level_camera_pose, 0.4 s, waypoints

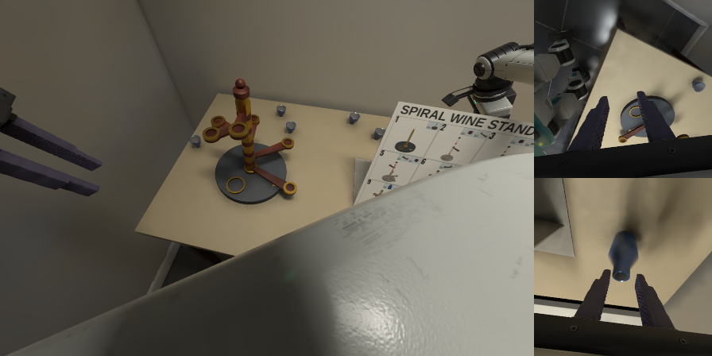R 685 445 442, 54 83 -12, 22 0 97, 41. L -318 283 187, 28 96 11, -36 0 93, 47. Base. Head -23 57. Camera 542, 0 84 54, 100 0 0
R671611361554583488522500597041 L420571297528596511464500593047 B500500500 E500500

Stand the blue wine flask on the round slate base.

R671613361554584488522500597041
